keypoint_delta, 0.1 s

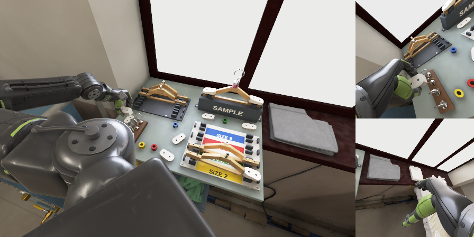R 519 241 155, 0 100 0, 81 0 59, 96, tips 15 -12 123, 21 106 124, 4 106 125, -13 107 122, -28 104 102. L -230 485 490, -1 100 0, -31 0 -95, 32, tips 15 -23 124, 24 -68 125, 7 -71 125, -10 -42 57, -22 -41 52. Base. Head 54 48. Camera 640, 0 74 67, 100 0 0

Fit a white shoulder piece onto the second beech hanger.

R500500501500500499500500499 L562487497508501515497501486t500491498i500504499m500505498r499499499l500499500 B500500500
